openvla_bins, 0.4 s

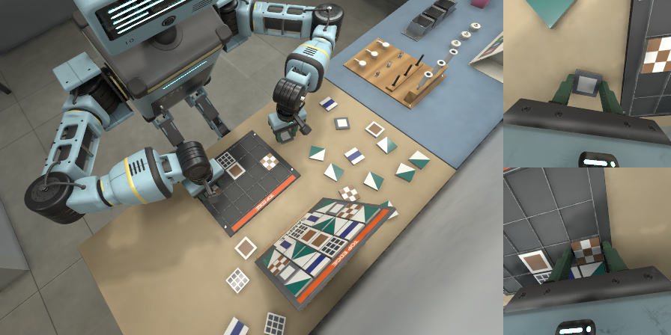R -129 73 805, 7 43 90, -76 61 -24, 56. L 119 -112 886, 8 43 90, -93 36 -9, 47. Base. Camera 774, -7 -43 -90

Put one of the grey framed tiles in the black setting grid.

113 116 98 128 128 128 218 114 128 107 127 122 116 98 128 128 128
